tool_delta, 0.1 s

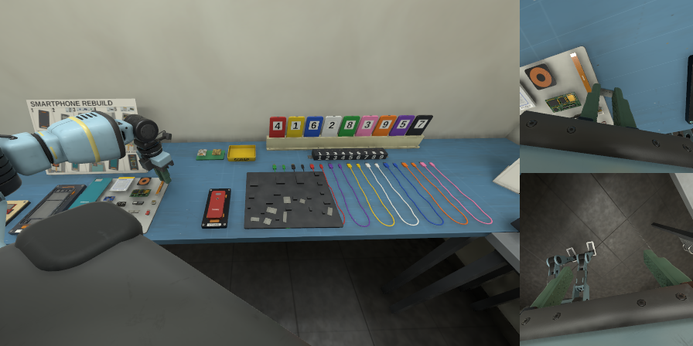R 458 238 -45, 0 100 0, 88 0 -48, 110. L -351 491 497, 0 100 0, 87 0 -49, 20. Base. Head 29 43. Camera 1379, 0 68 73, 100 0 0

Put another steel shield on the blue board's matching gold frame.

R500500500 L500500500500500500496 B500530523
